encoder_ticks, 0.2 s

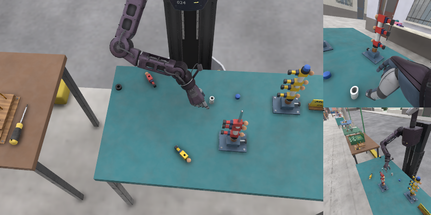R joints 51 27 -88 102 24 -45 81, 437 83 88, -14 43 -89, 95 31 0, 35, tips 13 6 104, 13 72 105, 5 36 62, -8 34 55, -19 34 49. Torso joints 686. Base. Camera 1131 43 1394, -45 -11 -89, -7 99 -8
2627,2355,1044,3209,2327,1538,2974,35,13,6,104,13,72,105,5,36,62,-8,34,55,-19,34,49,686,0,0,2048

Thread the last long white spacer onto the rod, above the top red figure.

2561,2321,1043,3232,2206,1466,3051,35,13,6,104,13,72,105,5,36,62,-8,34,56,-18,34,48,686,0,0,2048
